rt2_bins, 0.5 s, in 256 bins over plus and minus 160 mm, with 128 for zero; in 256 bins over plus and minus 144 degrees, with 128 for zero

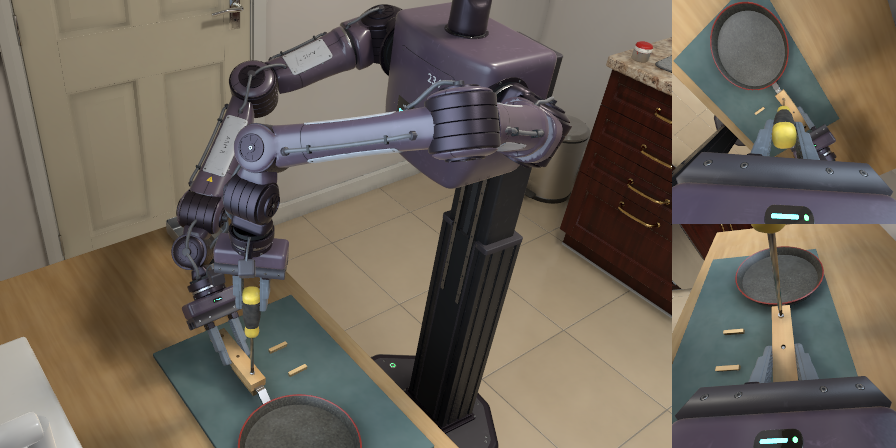R 564 91 55, -8 73 -68, 99 10 0, 30. L 560 153 241, 0 0 -100, 82 -57 0, 29. Base. Camera 925 927 1042, -45 -67 -60, -86 51 7

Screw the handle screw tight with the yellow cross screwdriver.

0 128 128 128 128 128 128 255 128 126 128 128 128 73 254 128 128 128
